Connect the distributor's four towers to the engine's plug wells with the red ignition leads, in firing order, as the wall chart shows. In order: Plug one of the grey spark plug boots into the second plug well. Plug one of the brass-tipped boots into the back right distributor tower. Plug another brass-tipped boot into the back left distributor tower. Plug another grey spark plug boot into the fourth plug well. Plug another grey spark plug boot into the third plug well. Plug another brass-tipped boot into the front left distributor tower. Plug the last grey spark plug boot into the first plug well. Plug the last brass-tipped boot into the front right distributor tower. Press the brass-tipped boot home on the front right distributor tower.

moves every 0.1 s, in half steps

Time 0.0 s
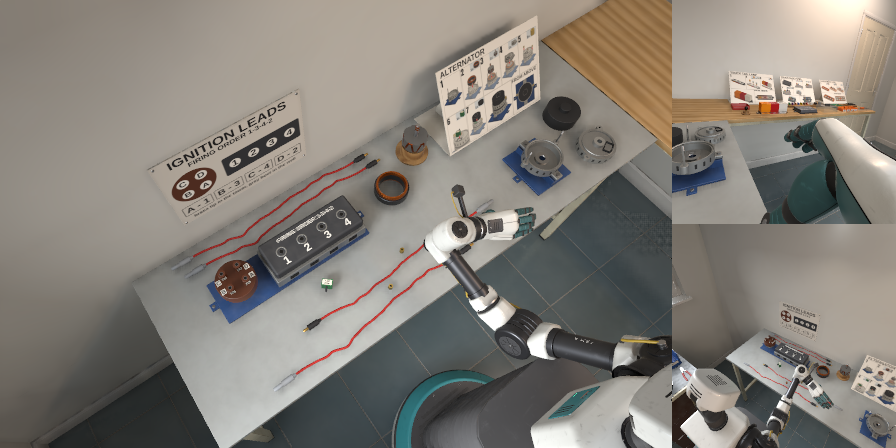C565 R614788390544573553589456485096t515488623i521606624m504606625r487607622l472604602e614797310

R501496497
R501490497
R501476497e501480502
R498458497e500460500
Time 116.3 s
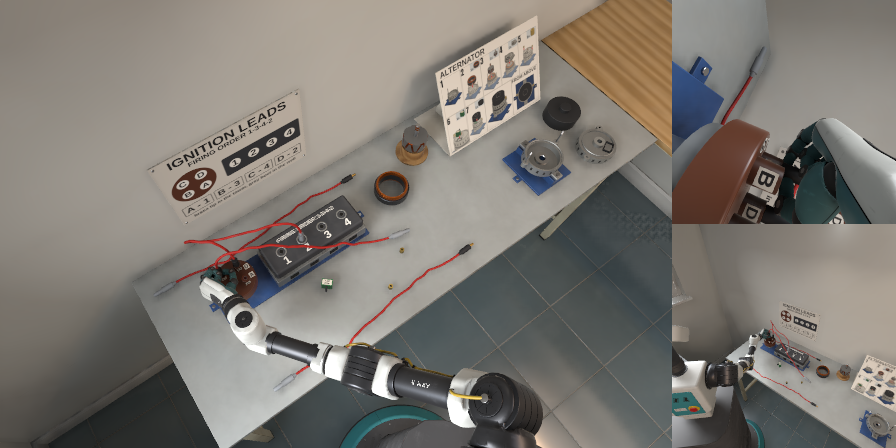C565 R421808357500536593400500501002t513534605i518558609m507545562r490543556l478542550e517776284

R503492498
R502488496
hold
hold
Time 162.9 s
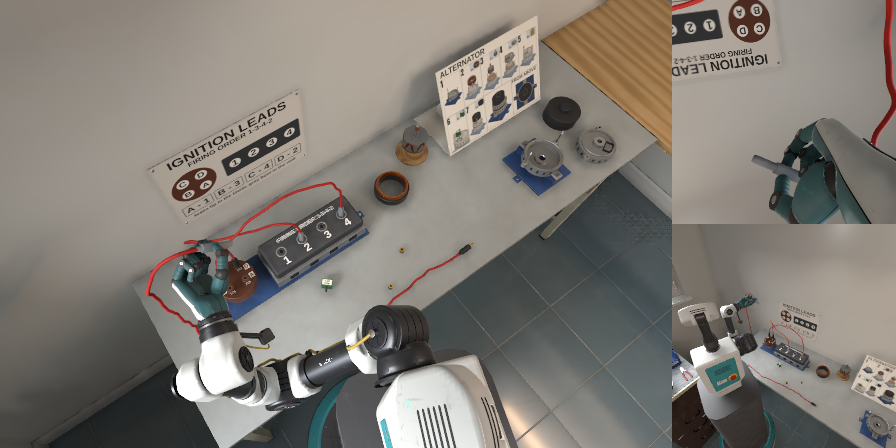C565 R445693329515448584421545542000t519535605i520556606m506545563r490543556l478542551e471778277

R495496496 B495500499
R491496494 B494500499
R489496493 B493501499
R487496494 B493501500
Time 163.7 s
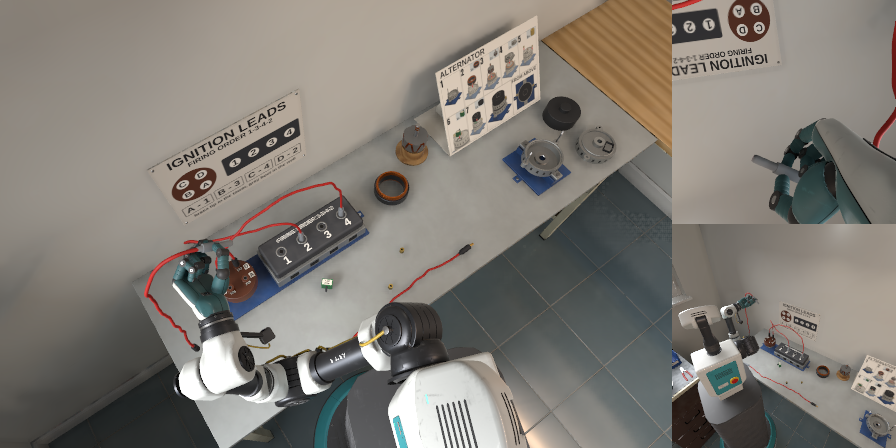C565 R445693329515448584421544542000t519535605i520556606m506545563r490543556l478542551e476777279

R480496491 B489501499
R476496489 B488501499
R476496489 B487500499
R476496492 B487500499
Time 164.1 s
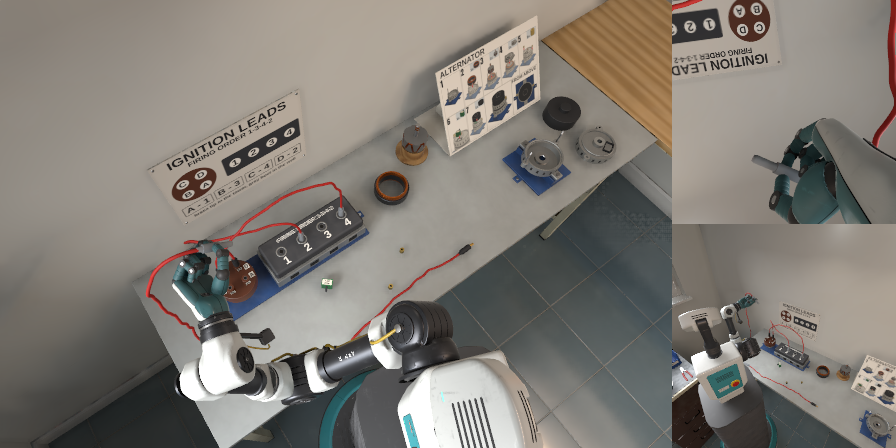C565 R445693329515447584421544542000t519535605i520556606m506545563r490543556l478542551e480776280

R474496493 B486500499
R473496491 B486501499
R471496488500498500500 B485501498
R471496488 B485501498
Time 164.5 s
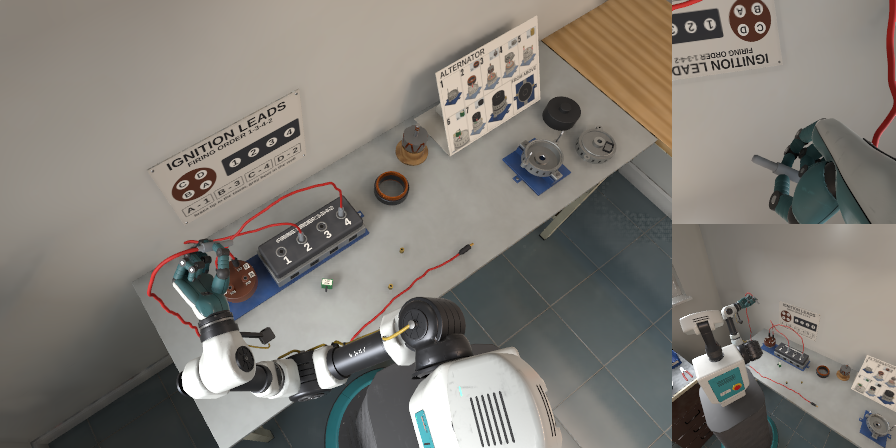C565 R445693329515448584421544542000t519535605i520556606m506545563r490543556l478542551e484774281

R468496487 B484501499
R468496490 B483501499
R468496490 B483500498
R468496490 B483500498
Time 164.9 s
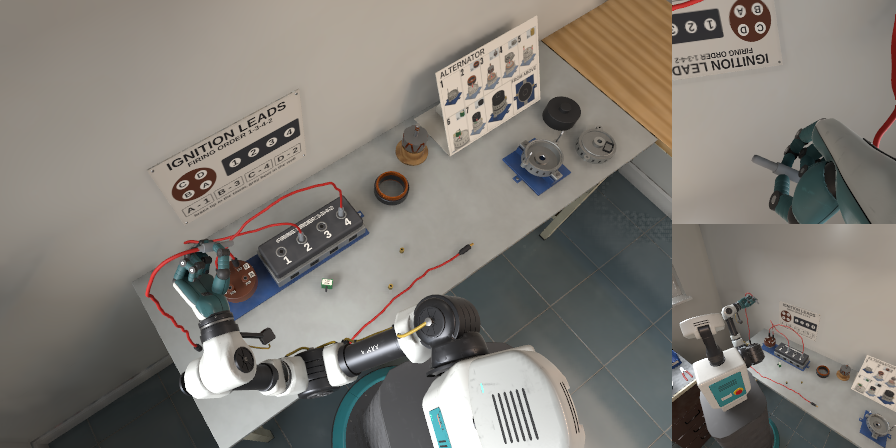C565 R445693329516448584421544543000t519535605i520556606m506545563r490543556l478542551e489772283

R465496489500498500500 B483501498
R464496487 B483501499
R465496486 B482501499
R465496486 B482501498
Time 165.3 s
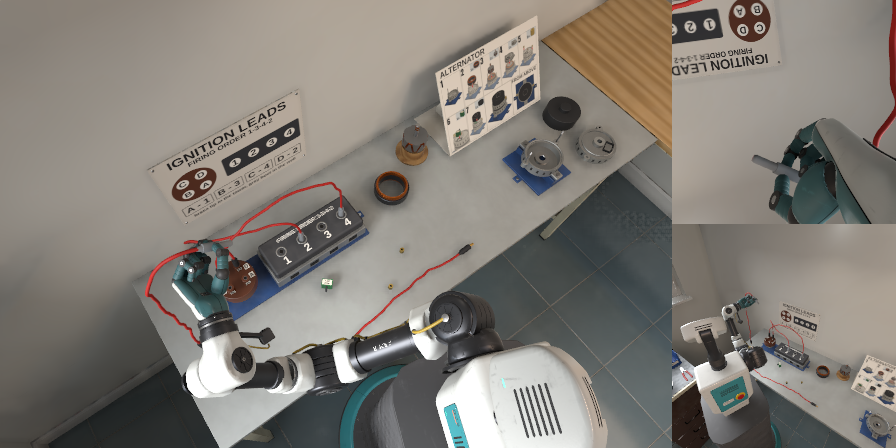C565 R445693329515448584421545542000t519535605i520556606m506545563r490543556l478542551e494769284

R466496488 B482501498
R465496489 B482500498
R462496488500498500500 B481500499
R465496489 B482501498
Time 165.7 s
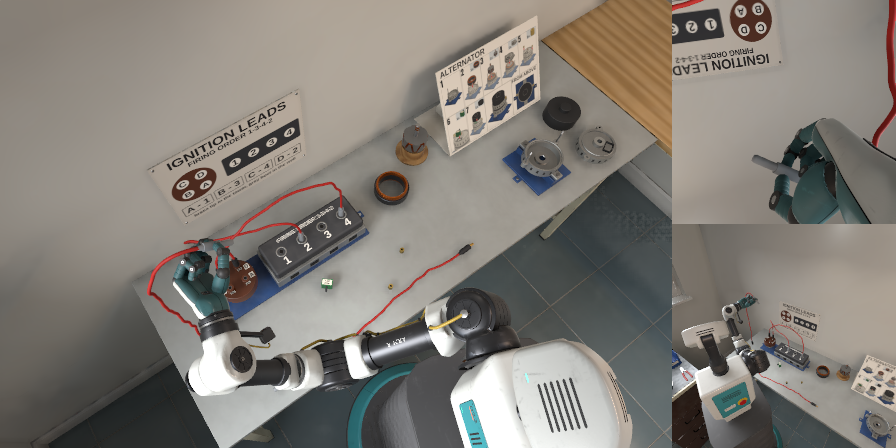C565 R445693330515448584421545542000t519535605i520556606m506545563r490543556l478542551e499765286

R465496486 B482501498
R465496486 B482501498
R465496486 B483501499
R466496491 B483501499
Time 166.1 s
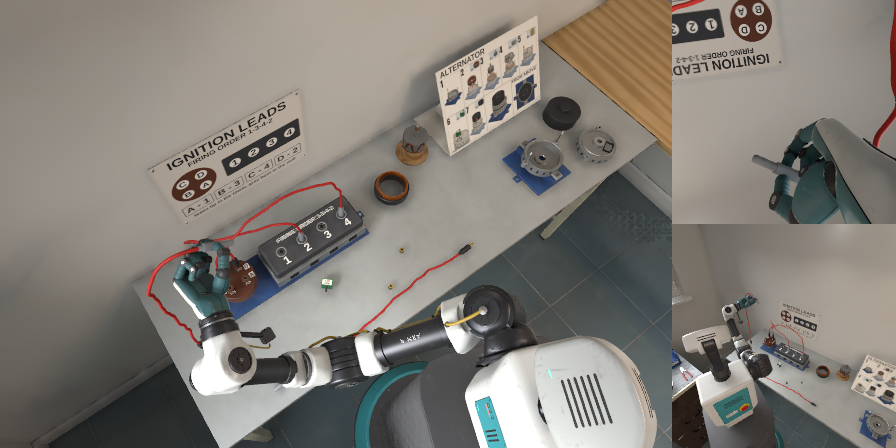C565 R445693329516447584421545543000t519535605i520555606m506545563r490543556l478542551e505761287

R465496489 B483501499
R466496491500498500500 B483501498
R469496489 B483501498
R471496488 B484500498
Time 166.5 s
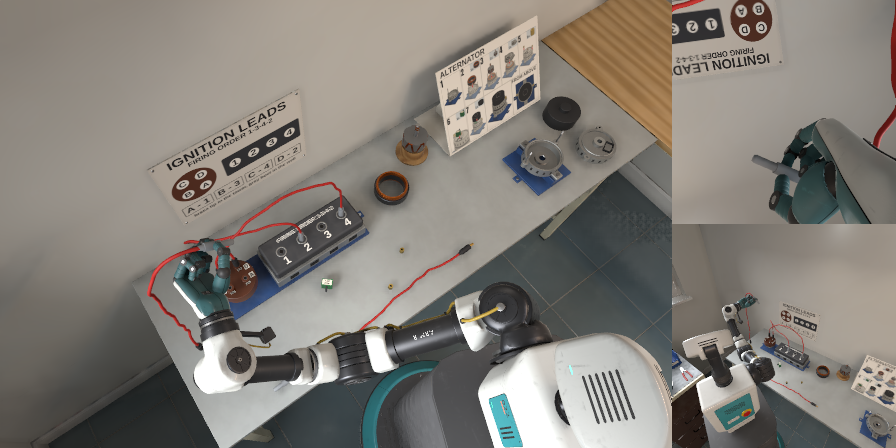C565 R445693330516447584421545543000t519535605i520555606m506545563r490543556l478542551e509757288

R468496487t504516491i502486492 B484500499
R470496490499498503500 B485501499
R470496490 B485501499
R472496489 B485501498
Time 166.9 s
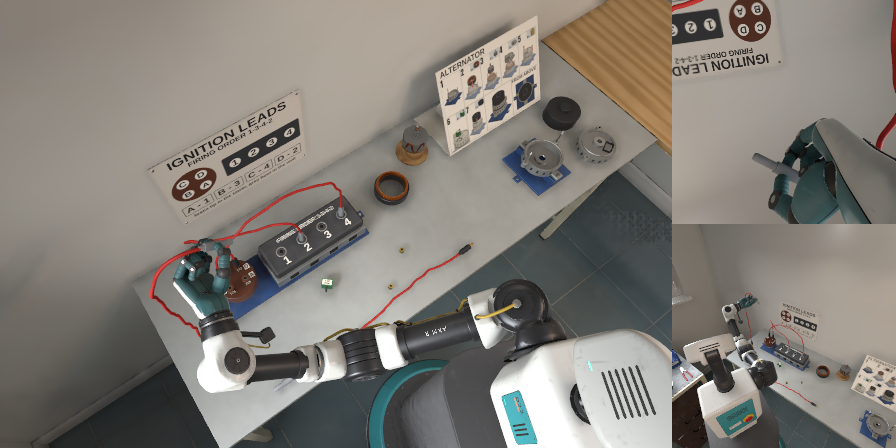C565 R445693329516448584421544542000t519535605i519556607m506545563r490543556l478542551e514752289

R474494488 B486500499
R476496492500498500500 B487500499
R476496492 B488500499
R477498493 B488501499
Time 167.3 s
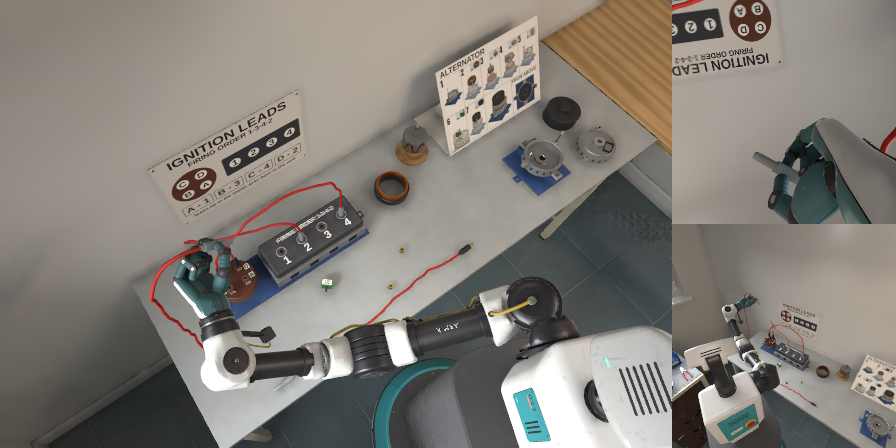C565 R445693330516448584421544542000t520535605i519556607m506545563r490543556l478542551e517747290

R480496491 B489501499
R482494490 B490501499
R483494492 B491500499
R484496493 B491500499
